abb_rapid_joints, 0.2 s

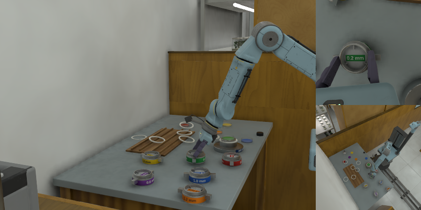R joints -32 50 -14 109 144 17 35, 611 211 47, 51 18 -84, 34 -94 0, 63. Torso joints 531. Base. Camera 182 1540 505, 40 -90 -19, -91 -40 -2
MoveAbsJ [-31.7,50.5,-14.3,109.5,143.8,16.6,35.3], vmax, fine, tool0;
g_MoveTo 63.2;
Set_torso [530.9];
Set_base [0.0,0.0,0.0];

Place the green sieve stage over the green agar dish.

MoveAbsJ [-30.3,47.7,-14.1,112.4,142.2,17.2,34.9], vmax, fine, tool0;
g_MoveTo 50.0;
Set_base [0.0,0.1,0.0];
